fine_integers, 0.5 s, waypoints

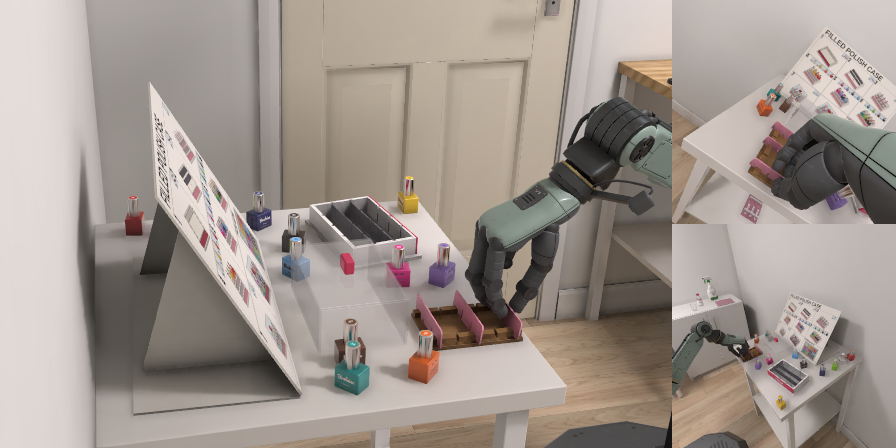R 442 176 36, 7 0 -100, 100 -1 7, 7, tips 19 43 149, 31 69 150, 9 69 150, -13 49 79. Base. Camera 916 1152 632, -22 -88 -42, -97 23 2
44196,17640,3600,21918,21800,780,729,1937,4276,14852,3052,6892,14996,862,6939,15011,-1324,4853,7929,0,0,0

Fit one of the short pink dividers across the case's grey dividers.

44213,17536,5315,22194,21507,773,10,1944,4962,14685,3062,6345,15013,778,6158,14867,-1323,4857,7912,-8,0,-2
